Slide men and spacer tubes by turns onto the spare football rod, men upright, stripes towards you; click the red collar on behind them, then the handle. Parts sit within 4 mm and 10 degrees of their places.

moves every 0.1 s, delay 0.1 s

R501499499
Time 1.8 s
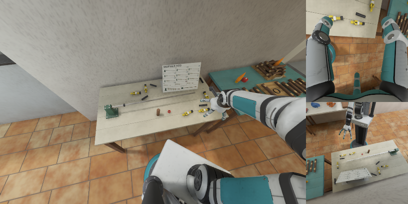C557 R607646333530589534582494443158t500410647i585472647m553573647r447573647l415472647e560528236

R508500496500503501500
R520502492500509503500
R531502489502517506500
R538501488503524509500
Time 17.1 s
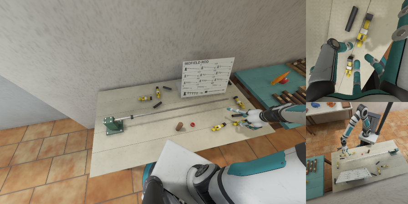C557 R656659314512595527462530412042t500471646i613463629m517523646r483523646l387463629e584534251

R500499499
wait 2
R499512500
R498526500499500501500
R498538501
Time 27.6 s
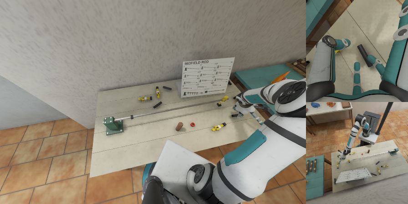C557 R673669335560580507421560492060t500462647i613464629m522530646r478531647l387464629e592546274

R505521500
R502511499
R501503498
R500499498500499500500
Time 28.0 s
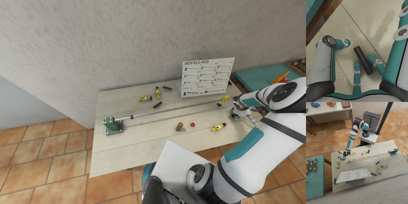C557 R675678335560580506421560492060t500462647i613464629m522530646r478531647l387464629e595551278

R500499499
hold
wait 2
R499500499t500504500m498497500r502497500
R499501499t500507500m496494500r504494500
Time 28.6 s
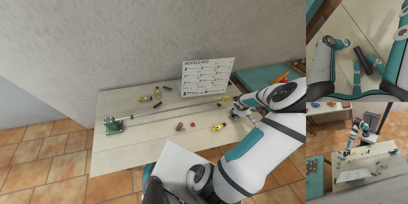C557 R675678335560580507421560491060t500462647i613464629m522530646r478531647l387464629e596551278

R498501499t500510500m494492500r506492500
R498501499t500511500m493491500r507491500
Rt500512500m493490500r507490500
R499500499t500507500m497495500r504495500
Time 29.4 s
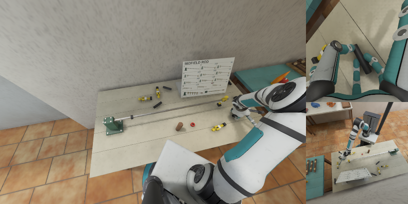C557 R674679335560580507421560491033t500477645i612464630m516519646r484520646l388464630e595551279

Rt500506498i494502505m494495497r506495497l506502505
Ri494502505l506502505
Ri494502504l506502504
R500497499i494502504l506502504
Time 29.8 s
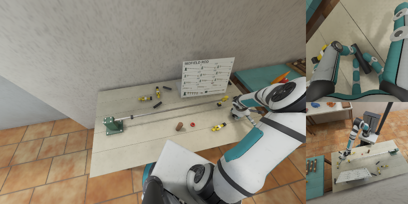C557 R674679335560580507421560491025t500483642i605466635m516516645r485516645l395466635e595551279

R499488500i494502504l506502504
R499476501i493502504l507502504
R498463507501499501500i493502504l507502504
R496456515501498502500i493502504l507502504
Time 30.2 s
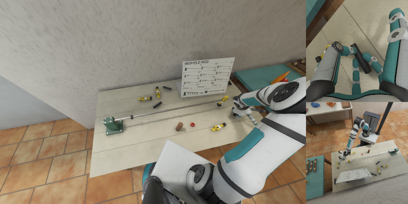C557 R674674335560580507421560491023t500485642i597468641m516515644r485515645l403468641e594549277

R493457528502497503500i494502503l506502503
R489464540502496503500
R484477543503496503500
R479488538503496503500
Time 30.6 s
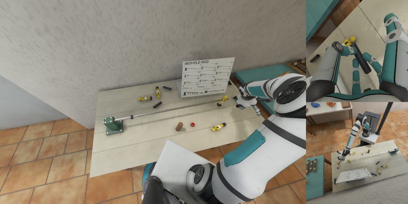C557 R671657347557582511419558489023t500485642i590471645m516515644r485515645l410471645e588544274

R479495525502497503500
R481498512502498502500
R489499503
R496499499
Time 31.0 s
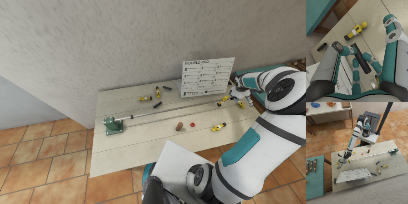C557 R663654358553583516418555487023t500485642i589471645m516515644r485515645l411471645e585545276

R500499499
hold
hold
hold
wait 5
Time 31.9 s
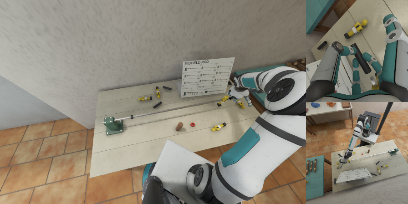C557 R661654359553583517417555487023t500485642i589471645m516515644r485515645l411471645e585544276

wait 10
R494500497499500502500
R489500496499500504500
R488499496
R489499496
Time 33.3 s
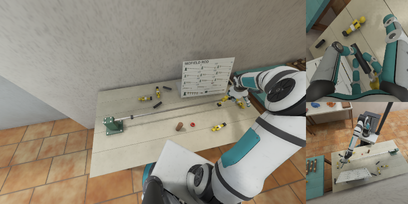C557 R659654358551585516416553487023t500485642i589471645m516515644r485515645l411471645e584544275

R484499495
R478499494
R473499493
R470500493
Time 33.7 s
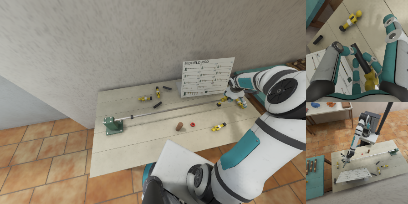C557 R651654357550585516416552487023t500485642i589471645m516515644r485515645l411471645e581542273

R468499492
R468499492
R472499493
R478499494
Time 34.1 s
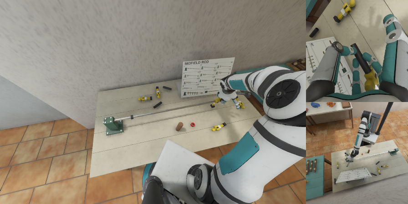C557 R639654354550585516416552487023t500485642i589471645m516515644r485515644l411471645e575538270

R488499496500500501500
hold
hold
hold
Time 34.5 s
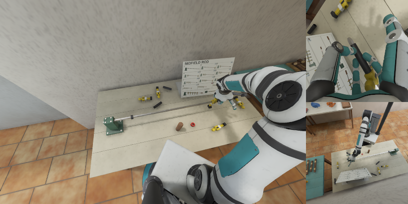C557 R633654353550585516416552487023t500485642i589471645m516515644r485515644l411471645e573537268

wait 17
Rt500497501i504499498m496500499r504500499l496499498
Rt500490503i513496492m500506501r500506501l486496492
Rt500483504i516495490m504511502r496511502l484495490
Rt500484504i515495491m504512502r496511502l486496491
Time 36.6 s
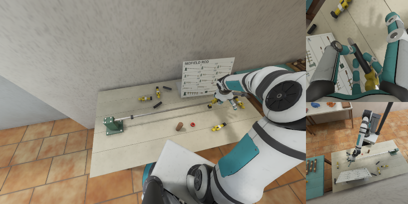C557 R633654353550585516415552487029t500479644i595469641m516517645r484518645l404469641e573537268

Rt500490502i511497492m504511502r495510502l489496491
Ri508497494m502505501r498505501l492497494
Ri505498495m501501500r499502500l494498495
Ri504499496l496499497
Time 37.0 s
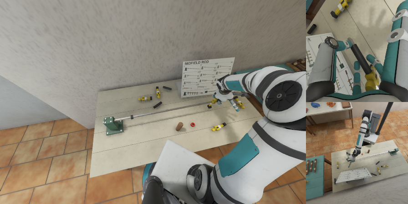C557 R633654353550585516415552487052t500466647i609465633m520528647r480528647l390464631e573537268

R499490498i504499496r500499500
R498477498
R491462499500499500500i502499498
R480454500500498500500t500501500i503499497r501499500
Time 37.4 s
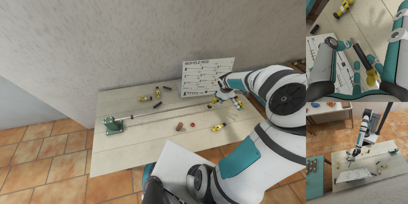C557 R632650353550585516415552487052t500466647i610464632m520528647r480528647l387464629e572536266

R464454502499496501500t500505500m497497500r503496500
R452460504498493502500m497496500
R443469505497491502500
R439478506497490502500t500504499m498497499r503496499l501500501
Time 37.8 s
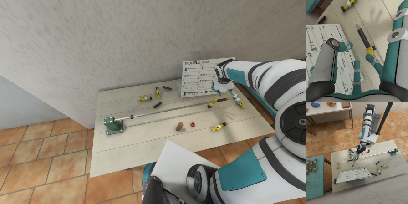C557 R615630355547586519416550479044t500470647i610464632m518525647r482524647l387464629e565531255

R437485507497490503500t500501500i504499496m499499500r500499500l500500499
R436489507497491503500l500500499
R435493507498492502500t500499500l499500499
R434495508498492502500t500499500i503499498r500501500
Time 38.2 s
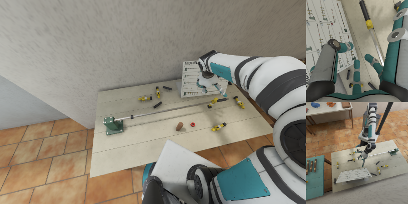C557 R592624357543588521418547467041t500472646i610464632m517524646r483523647l388464630e560530250

R434499508498491503500l500500501
R434502508498492503500i503499497l500500501
R434504508498492503500i502499498
R434506508498492502500
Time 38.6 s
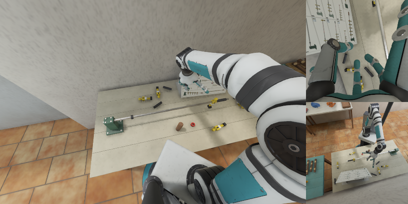C557 R560624362537590523422544455042t500471646i612464630m517524647r483523647l387463629e555530253

R435509507498492502500
R435511508498491503500
R436513508498491503500l498499498
R437515508498491503500
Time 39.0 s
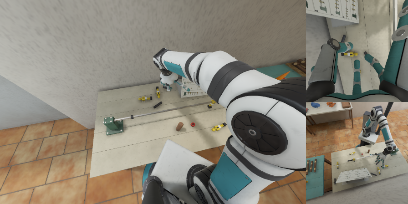C557 R532627366532591525427540444042t500471646i613463629m517524647r483523647l389464631e548533260

R438518508498491503500
R438521508498491502500l500500499
R439526507498490502500
R442530506498489503500
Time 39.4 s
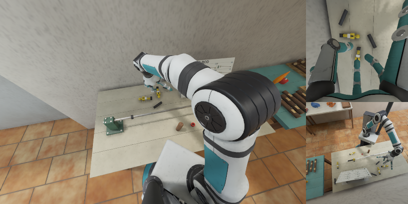C557 R505636369526593525434537434042t500471646i613463629m517524647r483523647l388464630e538539270

R446535506497489504500
R450540505497489504500l499500500
R459545504498490503500l500500501
R469547502499492502500l500500501
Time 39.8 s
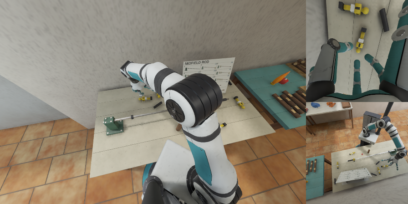C557 R482652372519595524444531423042t500471646i613463629m517524647r483523647l387463628e526549279

R480542500500495502500
R490532498500497502500
R497518498
hold
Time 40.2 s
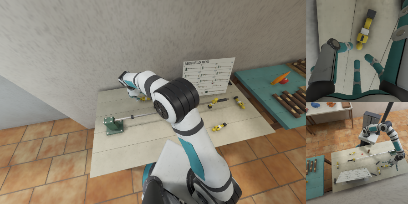C557 R475667372516596524449529419042t500471646i613463629m517524647r483523647l388464630e519558285

R500500499
hold
R501500499
R501508500
R502520501
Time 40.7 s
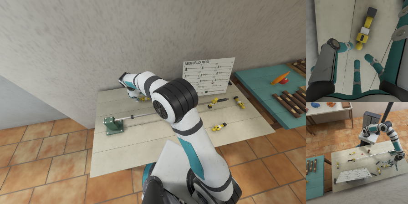C557 R474669372515596525449529419042t500471646i613463629m517524647r483523647l388464630e519558285

R502526501
R502524501
R502514500
R502505499
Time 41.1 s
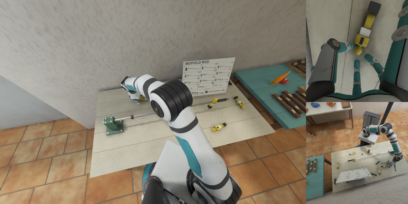C557 R475678373515596525449529419042t500471646i613463629m517524647r483523647l388464630e517563288

R501500499
hold
Rr500499500
Rt500504500m498497500r503496500
R500499499500500499500t500505500m497496500
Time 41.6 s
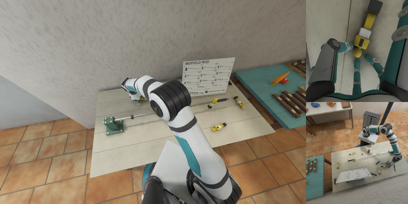C557 R475680373515596525449529419042t500471646i613463629m517524647r483523647l388464630e517564289

R500500499m497496500r503496500
Rt500505500m497496500r503496500
Rt500507500m496494500r504494500
Rt500510500m494492500r504494500
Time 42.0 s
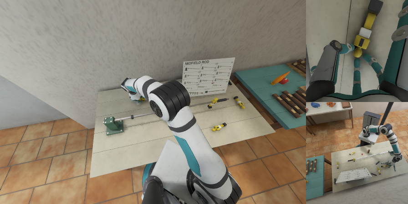C557 R475680373516596525449529419031t500476647i613463629m514520647r486519647l388464630e516564289

Rt500505500m497496500
Rt500503500m498497500r504495500
Rt500508495i498501502m495493495r504494496
Rt500518489i495502504m490485490r509487491l502501502
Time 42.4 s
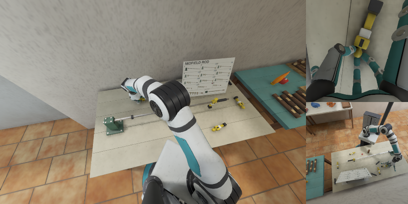C557 R475680373516596525449529419020t500483647i613463629m511516648r489514647l388464630e516564289

Rt500519488i494502505m490485489r509488490l506502505
R501499499i494502505l508502507
R507493499499498498500t500519488i494502505m489484489r510488491l507502506
R515483500498495494500i494502505r510488491l506502505
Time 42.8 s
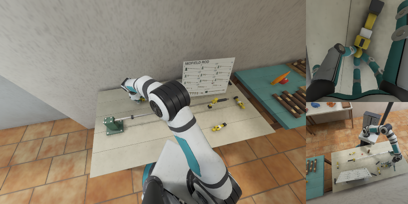C557 R475681373516596525449529419016t500484646i608465633m510514646r491512646l393465634e516564289

R528474501496491488500i494502504l505502504
R539468503494487482500i494502504
R547466504492485479500t500520487i494502504m489483488r510487490
R551464505492484478500t500522485i493502504m488481486r512485488
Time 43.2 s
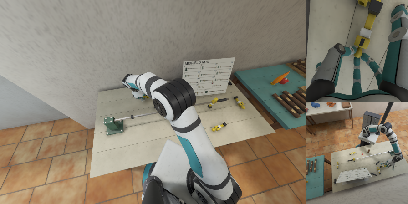C557 R486671374528593522465531412016t500484646i601467639m510514646r491512646l399467639e519560288

R555465506492485478500t500525482i493502504m486479484r513483486
R556465507493486479500t500526481i494502503m485478483r514483486l501500500
R556467508493487481500i494502503
R556467509494487482500
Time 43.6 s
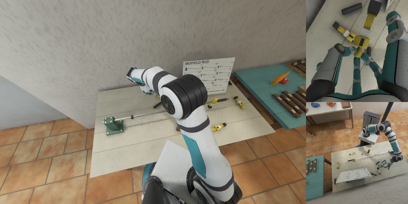C557 R509657376551584520495527404015t500485645i593470643m510514646r491512645l400468640e525556287

R557468510494488482500m485477482l504501502
R557469509494488482500l505502503
R557470510494488483500t500525482l506502503
R557470511494489484500
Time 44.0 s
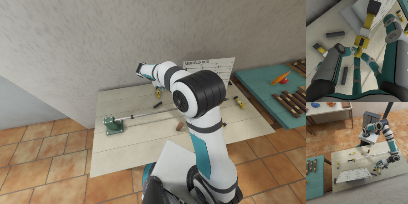C557 R533643381566571524518516403015t500485645i589471645m510514646r492512645l404469642e532551285

R558471512495489484500l504501502
R558472512495488483500l504501502
R558473513495488483500
R558473514494488483500
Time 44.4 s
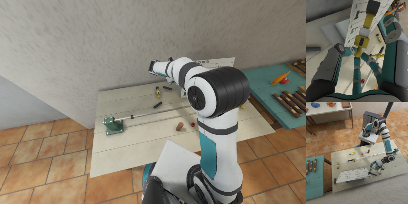C557 R558631386577557531537501407015t500485645i589471645m511514646r492512645l409470644e541546283

R558474514494488483500
R558475514494488483500
R558476515494487482500
R559476516494486481500
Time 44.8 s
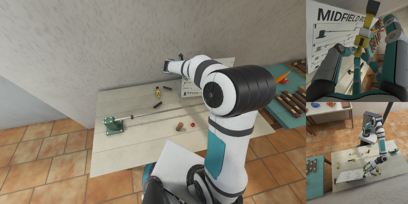C557 R583620393582540540550482415015t500485645i589471645m511514646r492512645l411471645e549544281

R559478516493485480500
R559478517493484478500
R559479517493483478500
R560480516493484480500
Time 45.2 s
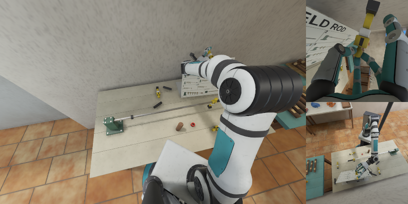C557 R605611400582524552557460428015t500485645i589471645m511514646r492512645l411471645e558542281

R559477508495489486500
R557473497498494493500
R554475482
R552483468t501524483r512484487
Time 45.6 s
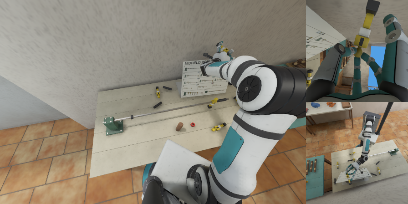C557 R632600405575509566557440444015t500485645i589471645m511514646r492512645l411471645e568542278

R547496461497498494500t501519488i499500501m487482486r509488492l502501500
R540508460493494486500t501517489i499500500m487483487r508490493l501501500
R531519464490491479500t501518488m487482486r509489492
R525521469488488475500t501518489m488483487r509489492l499500500
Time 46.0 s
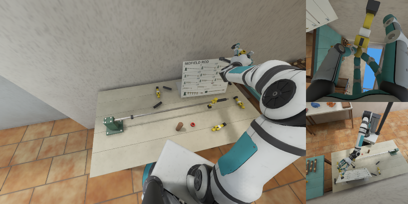C557 R652598391573505569553432450015t500485645i589471646m511514646r492512646l412472645e574538270

R521525472486487472500t501518489i501500500m487482487
R520526473486487471500t501521486m486480484r510487490
R518529474486487472500t501524484m484478482r512485488
R517530475486486472500t501525482m483477481r513484487
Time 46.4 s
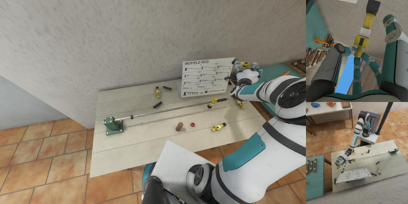C557 R660607381561495579532410470015t500485645i589471645m511514646r492512646l411471645e584540269

R515532476486486471500t501525482
R514532478486487471500t501525482
R512532480486487472500t501525482
R509531481485487472500t502525482
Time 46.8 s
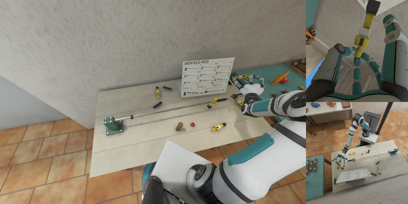C557 R667622370539492592489401496015t500485645i589471645m511514646r492512645l411472645e597546269

R505530482485486471500t502525482m483477480
R501528484486486471500t502524482
R497527486486487472500t502524482
R492524488486487472500t502524483
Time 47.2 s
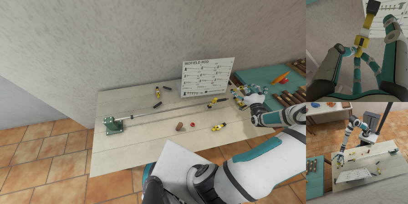C557 R669635363518501598449415510015t500485645i589471645m511514646r492512645l411472645e608552267

R481521488487489476500t502524483r512484487
R469519486490491481500t502524483
R465513488494494489500t502524483
R470505492t502524483m483476480
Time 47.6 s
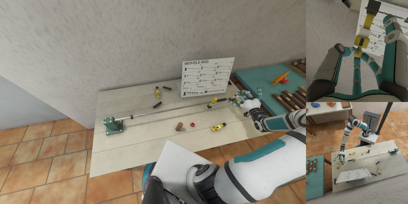C557 R663645359506514599423438513015t500486645i589471645m510514646r492512645l411472645e609552265

R481501496t502524484r512485488
R493500498500500500500t502518489i499500500m486480485r509489492l501500500
R499499499t502517490m487482486r508490493
R500499499t502517489
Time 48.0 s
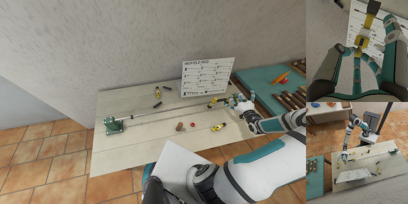C557 R653648356504517598418444513015t500485645i589471646m510514646r492512645l412472645e607550265

Rt502518489i501500500r508491493l499500500
R499499498497500501500t502518489
R499498497493501502500t502518489
R495498496494501502500t502518489
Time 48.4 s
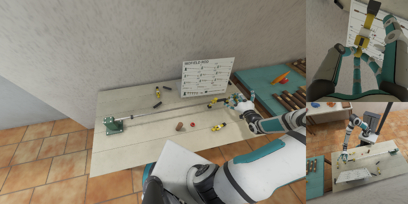C557 R652648355503519598419444514015t500485646i589471645m510514646r491512646l411471645e606549264

R490499496496500501500t502518489
R488499497t502518489
R488499497t502518489m487481486
R484499496t502518489
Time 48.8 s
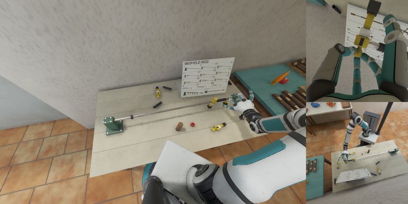C557 R649648354504525597420443518015t500485646i589471646m510514646r491512646l411472645e602546263

R477499494t502518489
R474499493t502518489r507491494
R475499494t502518489
R483499495t502519488m486481485r508491494
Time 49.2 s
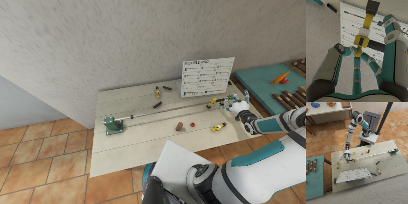C557 R641648352504525597420443518015t500485646i589471646m511513646r492512645l411472645e598543262

Rt502518489r507491494
Rt502518489
Rt502519488
Rt502517490m487483487r507492495
